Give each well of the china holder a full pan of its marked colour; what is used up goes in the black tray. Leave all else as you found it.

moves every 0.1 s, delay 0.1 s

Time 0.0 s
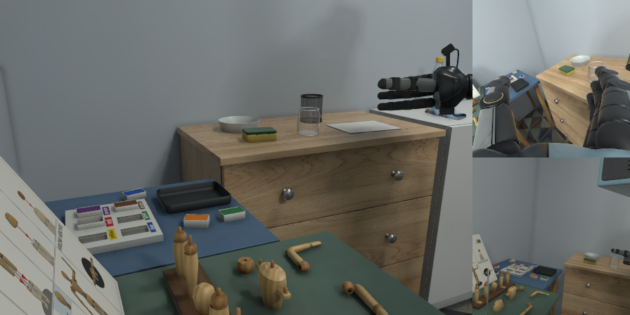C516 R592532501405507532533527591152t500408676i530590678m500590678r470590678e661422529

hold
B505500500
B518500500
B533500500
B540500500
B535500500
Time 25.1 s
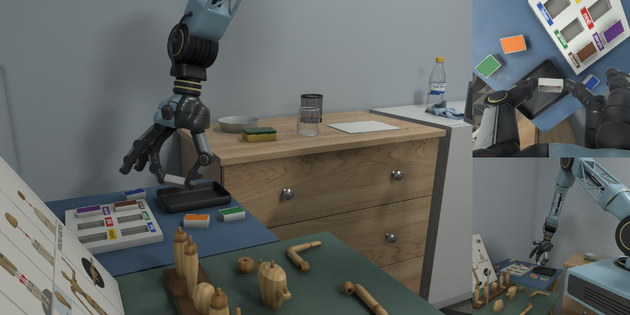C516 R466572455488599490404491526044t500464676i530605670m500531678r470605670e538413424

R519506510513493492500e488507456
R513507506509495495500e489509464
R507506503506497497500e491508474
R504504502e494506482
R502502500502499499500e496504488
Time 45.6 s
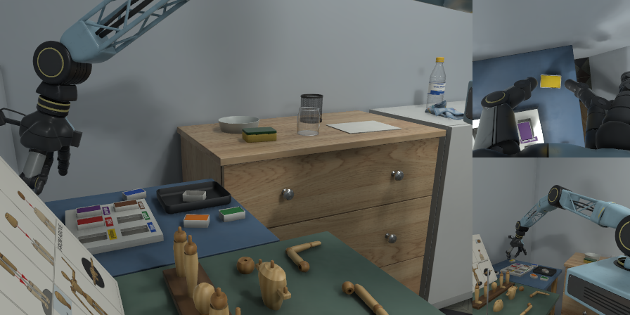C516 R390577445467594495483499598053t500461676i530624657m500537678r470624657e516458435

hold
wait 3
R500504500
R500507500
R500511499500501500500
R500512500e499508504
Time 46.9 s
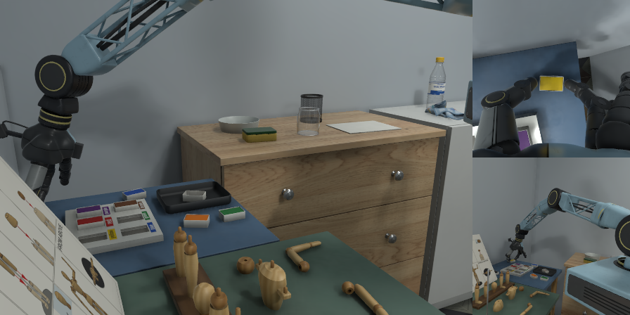C516 R390583445467594496483499599053t500461676i530624657m500537678r470624657e515462436

Rt500501500m500498500
Rt500505500m500495500
Rt500508500m500495500
Rt500505500m500495500
Rt500500501m500499500
Rt500501499i500498502m500494498r500498502
R500499500t500503499i500495504m500493498r500494505
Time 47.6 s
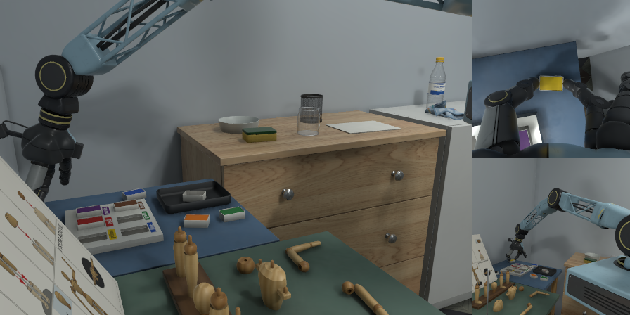C516 R390583445467594496483499599045t500465676i530624657m500533679r470624657e515462436

R500494499500499500500t500505499i500493506m500492499r500493506
R502488498501497500500i500492506m500494499r500492506
R508483493502491499500i500493505r500492506
R515482488504483497500i500493505r500492506
R520485483505476495500i500494504r500493505
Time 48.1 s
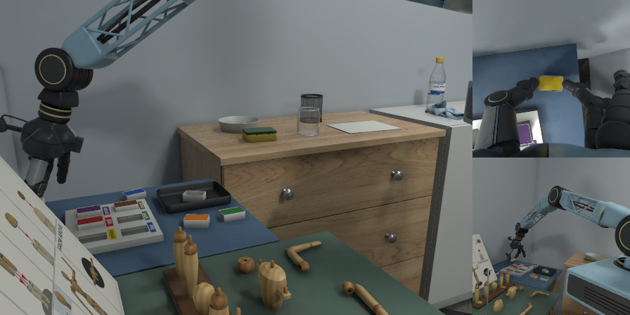C516 R392579444467594495477497597044t500465676i530615664m500532678r470615664e516458436

R523489479505471494500i500495504r500493504
R526494478505468494500i500495504r500495503
R527496478504467495500i500495503
R527498478503467495500
R527499477502467495500
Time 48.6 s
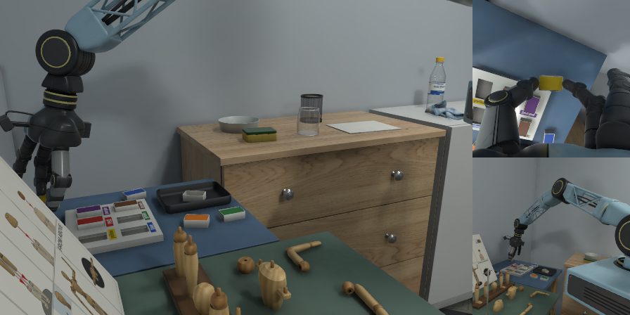C516 R404574433479597490432493573044t500465676i530607670m500532678r470606670e520449439

R527500477501467496500
R527501477501466496500
R527501477500466496500e504501513
R526502477498467497500e503503514
R526503479497468497500e503504513
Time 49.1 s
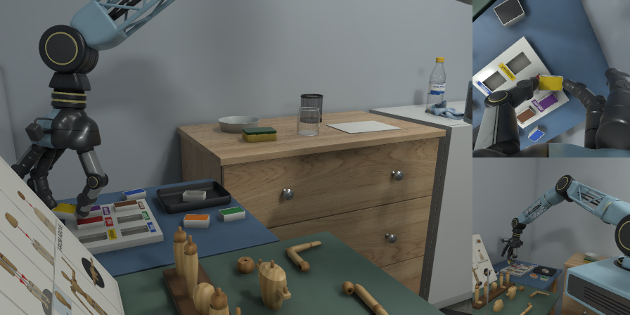C516 R420574420494598484401497514044t500465676i530605671m500532678r470606671e523445445

R525503480497469498500
R522502482497473498500
R518501486497478498500
R512503490497486499500
R506505494498492499500
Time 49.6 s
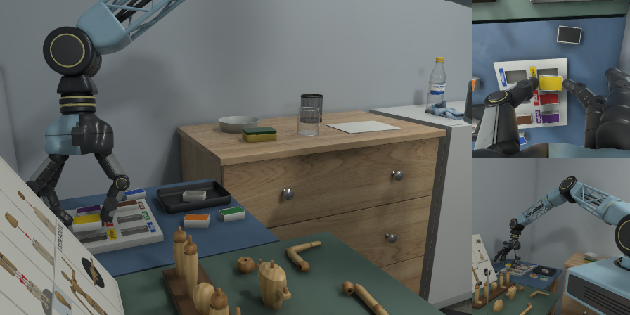C516 R431574411505598479405498468044t500465676i530605671m500532678r470606671e524446448

R502503497
hold
R500500500500500500500
hold
hold
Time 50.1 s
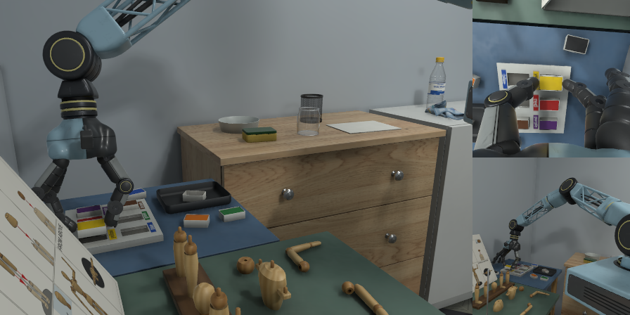C516 R433576409507597478408498462044t500465676i530605671m500532678r470606671e524448449

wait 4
R500501501
R500503502501500500500
R500505502
R499505500
R500505500
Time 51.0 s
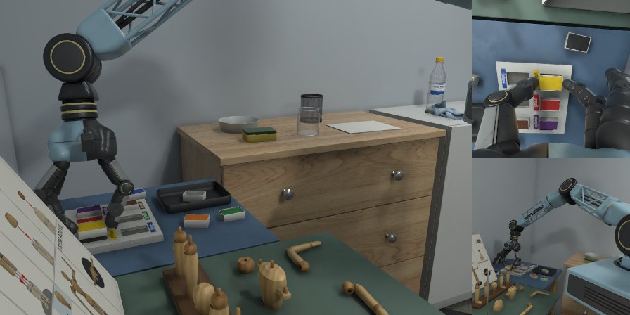C516 R433577410507597478408498462044t500465676i530605671m500532678r470606671e524448449

R500504500
R501503500
R500502499
hold
R500501499
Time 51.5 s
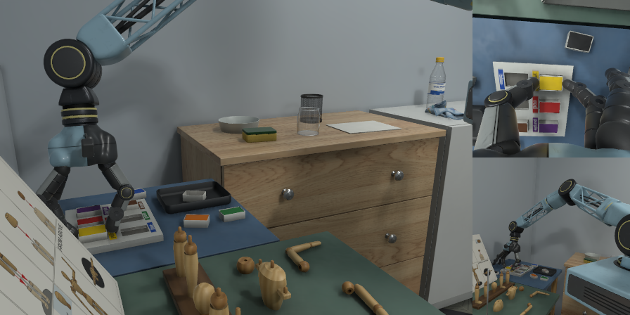C516 R433579410507597479408498462044t500465676i530605671m500532678r470606671e523450449

R501500499
hold
hold
R500500500
Rt500503499m500495499
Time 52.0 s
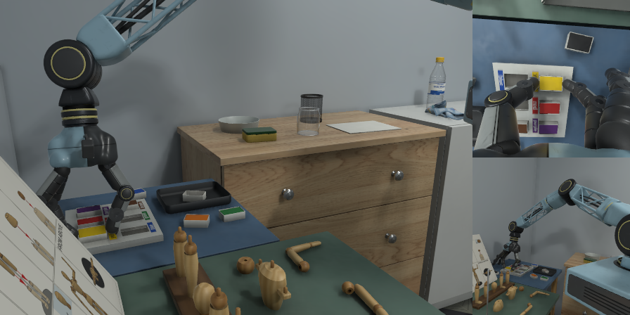C516 R433579410507597479408498462044t500465676i530605671m500532678r470606671e523449449

Rt500501500m500498500
Rt500499500m500501500
hold
Rt500499500m500501500
Rt500499500m500501500
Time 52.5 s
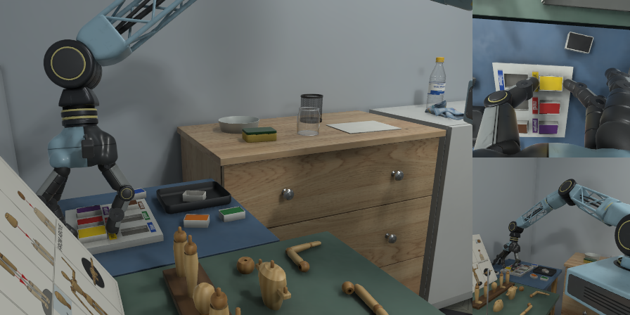C516 R433579410507597479408498462046t500464676i530605671m500534678r470606671e523450449

Rt500496500m500503500
hold
hold
hold
Rt500500499i500509494r500509494
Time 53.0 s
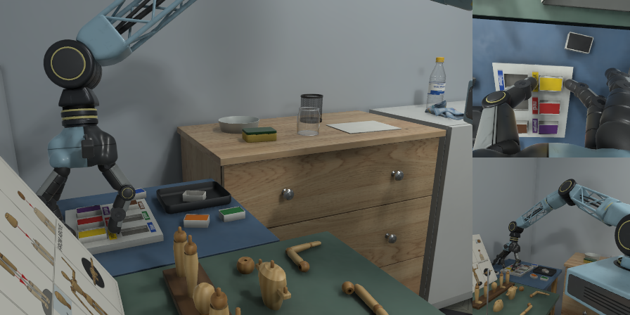C516 R433579410507597479408498462053t500460676i530605671m500536679r470606671e523450449

Rt500501500i500513492r500514491
Ri500512492r500514490
Ri500510492r500510492
Ri500507494
R500499500t500502500i500506495m500497500r500506495
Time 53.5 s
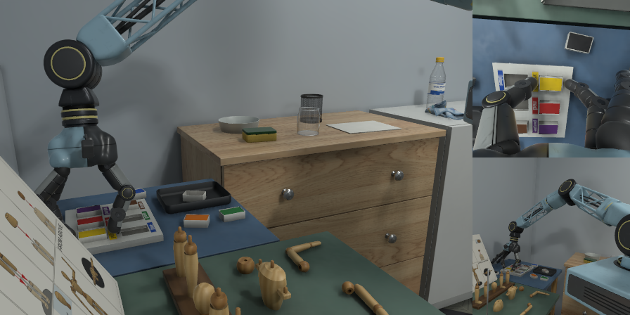C516 R433579410507597479408498462052t500461676i530620661m500537679r470619662e523450449

R500493500i500503498m500496499r500505496
R503488501500502500500t500504499i500496504m500493498r500500499
R514486506501509501500t500501500i500500499m500498500r500501498
R525488511502517501500t500501500i500501499m500501500r500503497
R536490515503525501500r500503497
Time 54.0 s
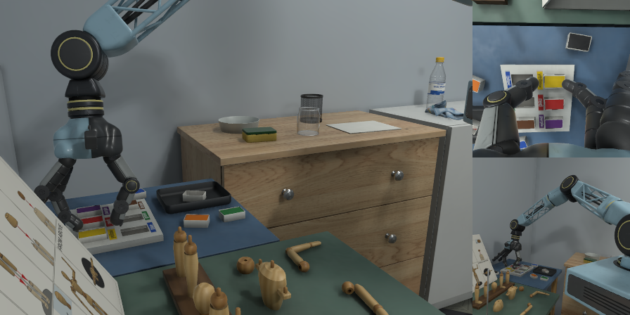C516 R436575411505598479405498470045t500464676i530622660m500532678r470619662e525444449

R543493518504530501500i500505496
R547495520505532500500r500503497e528452491
R547496520505532500500i500501499r500503497
R546498520505533499500r500503497
R546499519505533499500
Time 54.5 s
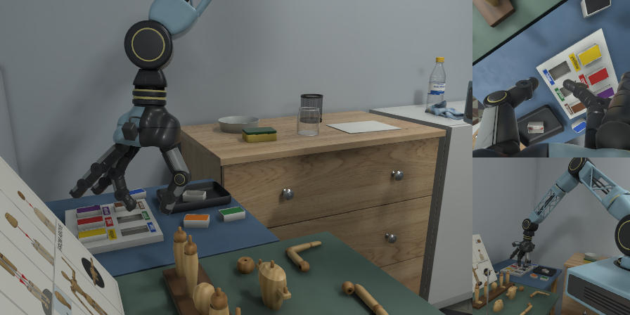C516 R458572421494599488403497524046t500464676i530625657m500533678r470617663e539420446

R546500519505533498500
R546502520505532497500
R545503519504532497500r500506495
R542504518504530497500
R536505516504526497500
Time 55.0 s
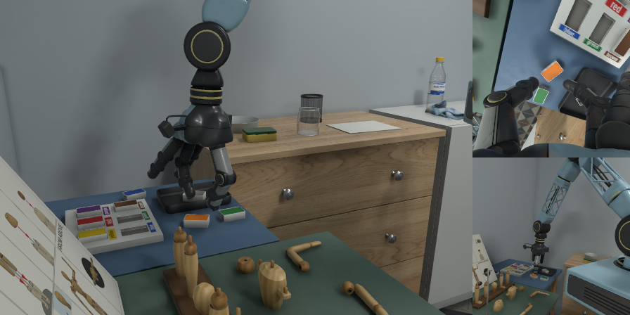C516 R482573432493600500434496575046t500464676i530624657m500534678r470617664e547405431

R530507512503521496500r500505496
R521507509502515497500r500505496
R513506506501510498500r500505496
R507504502r500504496
R502502500501501499500
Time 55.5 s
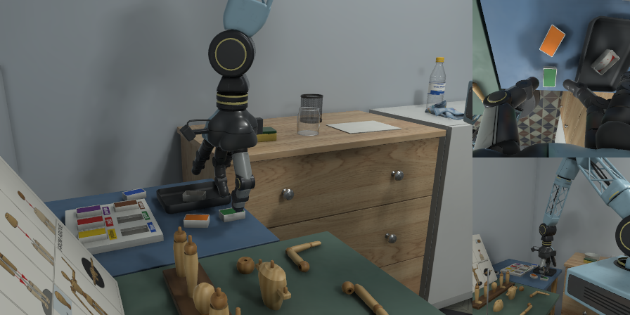C516 R495576437498600504460495591046t500464676i530624657m500534678r470622659e548403424

hold
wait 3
R500500500
hold
hold
R500504500t500501500m500499500
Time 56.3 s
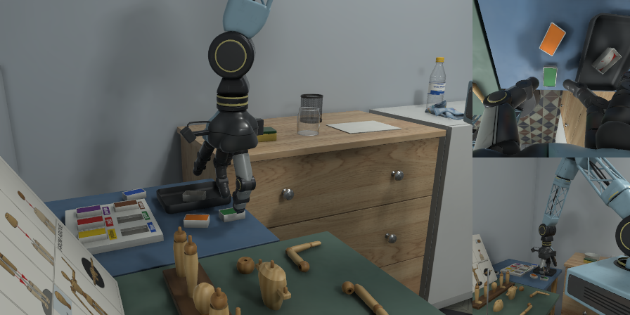C516 R495576437498600505460494591046t500464676i530624657m500534678r470624657e547403422

R500507500499500500500t500504500m500496500
R500511500t500505500
R500511500m500496500
R501510500500500501500t500502500i500499501r500499501
R500508500t500503499i500495504m500495499r500494505
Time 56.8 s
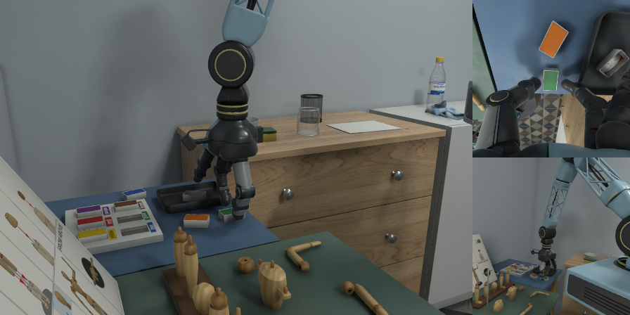C516 R495581437498600504460495591038t500468676i530624657m500529678r470624657e544406424

Rt500499500i500500499m500501500r500501500
R500501500t500503500i500499500m500497500r500499501
Rt500500501i500504497m500501501r500503497
Rt500501500i500502499m500498500r500501500
Ri500501499m500500501r500502498
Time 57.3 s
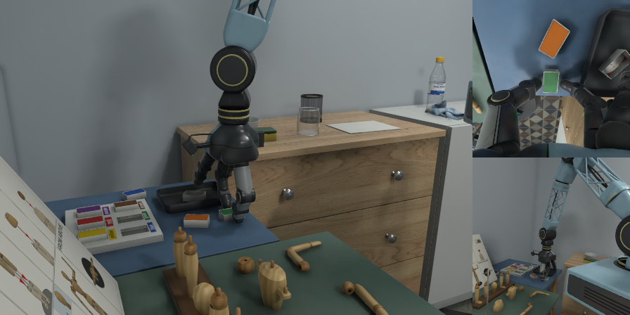C516 R495582437498600504460495591034t500470676i530625657m500527678r470623658e543407424

Rt500504500m500496500r500501499
Rt500504500m500496500
Rt500504500i500503497m500495500
Rt500504500m500495500
Rt500501500m500497499r500500501
R500499500t500503499i500501499m500495498r500496504
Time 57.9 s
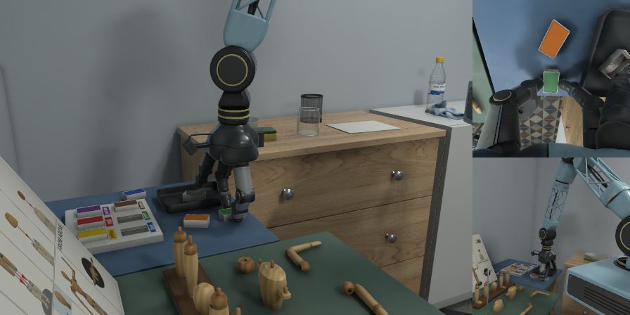C516 R495582437498600505460495591027t500473676i530620661m500524678r470624657e543407424

R499494500i500498502r500493506
R495488500t500505499i500497503m500493498r500493506
R484484498i500497502r500492506
R473486496r500492506e500500500
R460490494500501499500i500499500r500493505
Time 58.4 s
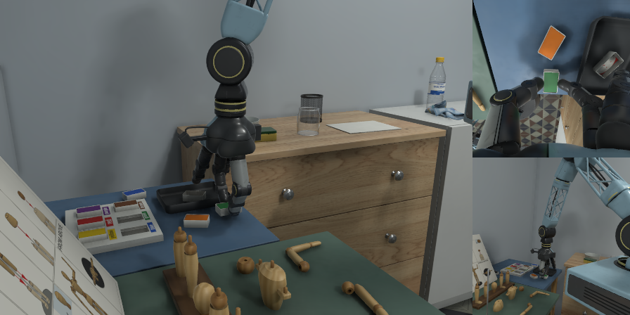C516 R492578437497600504460495591026t500474676i530615665m500523678r470617663e545405423

R451494494r500494504
R446497493
R445499492i500505497r500496502
R446499493
R449498493r500497502
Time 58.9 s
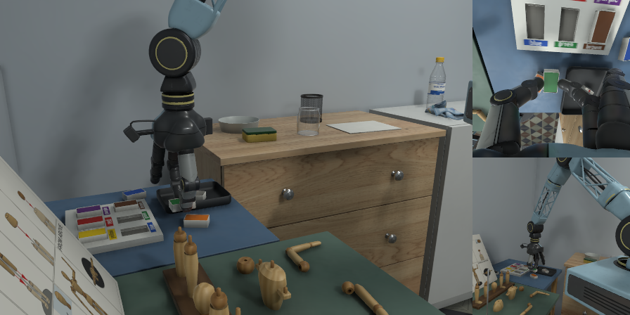C516 R467575433499600504461496592026t500474676i530609669m500523678r470608669e537413421

R456498494500501501500
R464500495i500499500
R475503497
R486504498i500498502
R494502499i500495503
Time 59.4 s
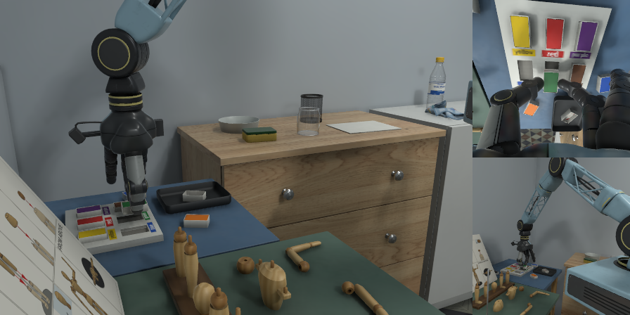C516 R445575430499600504461496592026t500474676i530612667m500523678r470605671e528425419

hold
Ri500498501
R500500500i500498501
hold
hold
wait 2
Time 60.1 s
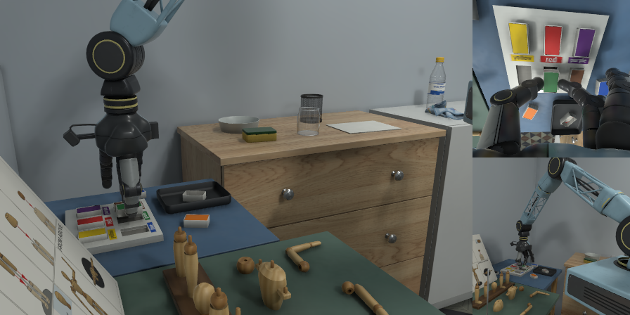C516 R444576430498600504461495592026t500474676i530606671m500523678r470605671e528425419

hold
R500502500
R500504500499500499500
R500505500
R500505501
R500505501
R500504500
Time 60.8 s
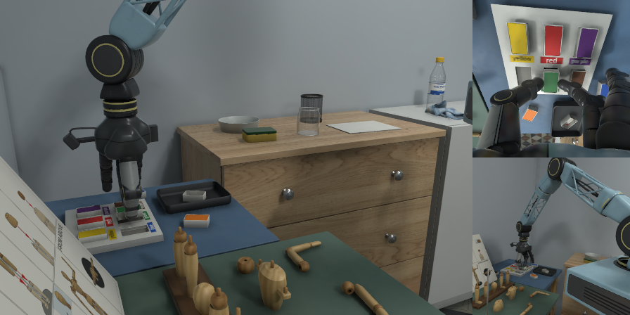C516 R444578430499600503461497592026t500474676i530606671m500523678r470605671e527427420

R500503500
R501502500
hold
hold
R500500500
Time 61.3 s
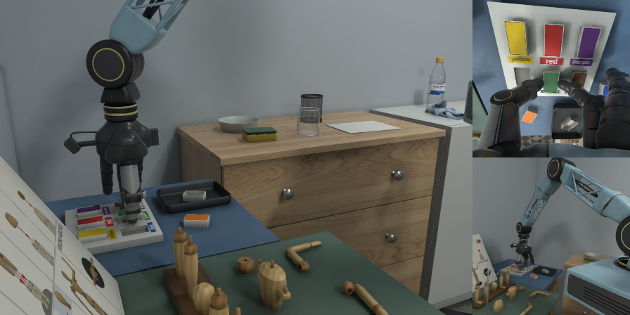C516 R444579430499600503461497592026t500474676i530606671m500523678r470605671e526428420

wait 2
Rt500502499m500497499
Rt500500499m500499500
Rt500499500m500501500
Rt500499500
Rt500499500m500501500
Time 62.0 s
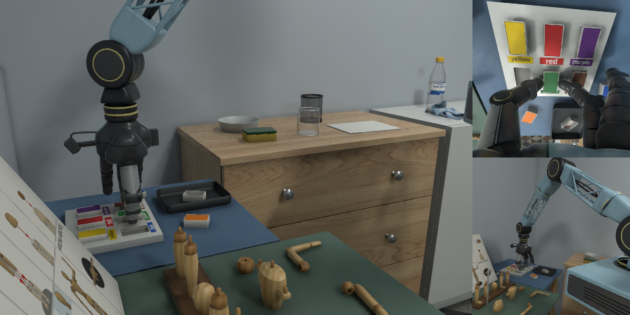C516 R444579430499600503461497592028t500473676i530606671m500524678r470605671e526428420

Rt500498500m500501500
Rt500497500i500506496m500504500r500506496
Ri500512492r500513491
Ri500514490r500515489
Ri500511491r500512491
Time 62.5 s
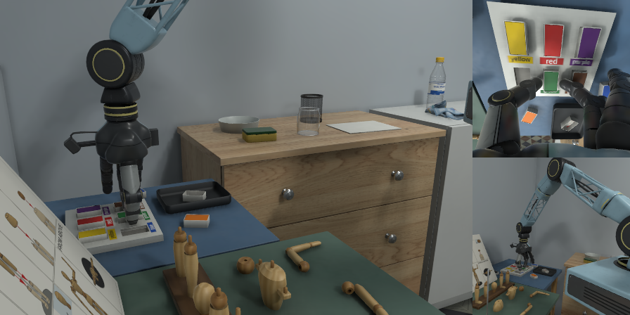C516 R444579430499600503461496592034t500470676i530611667m500527678r470611668e526428420

Ri500507494r500508494
Ri500505496
Rr500502498
hold
Rr500501499
R500496500
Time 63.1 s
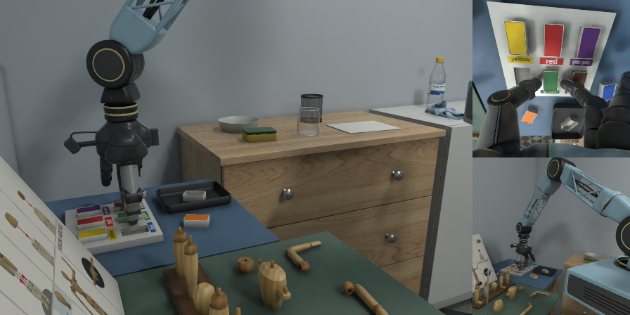C516 R444579430499600503461496592035t500470676i530625657m500528678r470624658e526428420

R500490500
R499487507500499502500e507491510
R498488520498496505500e511490524
R496490535496494508500e513491533
R494493544494492510500e513493537
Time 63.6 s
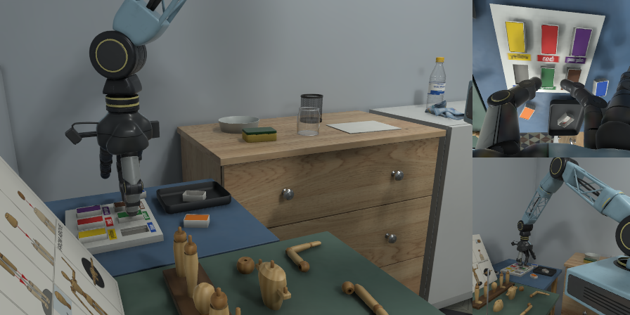C516 R443575436494600502458496591035t500469676i530625657m500528678r470625657e531424427

R494497548493491512500e512498541
R493501551493491512500e512503546
R494503547493492511500e512509549
R494505539494493509500
R496506529495494507500
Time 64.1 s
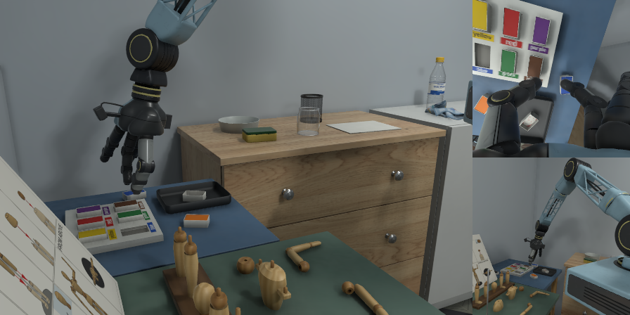C516 R440574457478597490446497584035t500470676i530625657m500528678r470625657e535425445

R497506520496496505500
R499505511
R499502504499500502500
R500500500
hold
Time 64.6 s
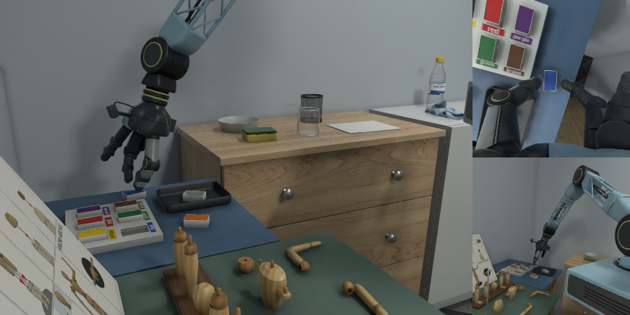C516 R438576466471594483442497581035t500470676i530625657m500528678r470625657e539429459

hold
hold
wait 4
R499503500
R499507500
R500512500499499500500
